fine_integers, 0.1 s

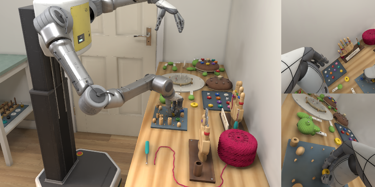R 613 -46 26, 0 0 -100, 51 86 0, 12, tips 16 37 134, 26 64 136, 7 65 135, -11 44 69. L 556 86 440, 0 0 -100, -100 0 0, 104, tips 9 10 133, 25 -112 135, 6 -113 135, -11 -113 131. Base. Camera 720 -1289 731, -20 88 -43, 98 22 0
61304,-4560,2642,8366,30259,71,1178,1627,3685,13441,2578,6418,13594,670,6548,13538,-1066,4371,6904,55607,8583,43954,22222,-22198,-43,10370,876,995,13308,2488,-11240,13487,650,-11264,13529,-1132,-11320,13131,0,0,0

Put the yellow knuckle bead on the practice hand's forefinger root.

61310,-4560,2631,8394,30255,80,0,1791,5111,12922,2478,5618,13294,667,5900,13230,-1066,4371,6604,55611,8574,43954,22224,-22200,-59,10370,876,995,13308,2488,-11240,13487,650,-11264,13529,-1132,-11320,13130,15,-13,-1
